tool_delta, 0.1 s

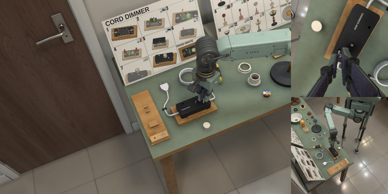R 96 874 612, 0 100 0, -70 0 72, 7. Base. Camera 966, -12 80 58, 99 15 0

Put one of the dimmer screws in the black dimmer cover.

R500500501500500500493 B500500500
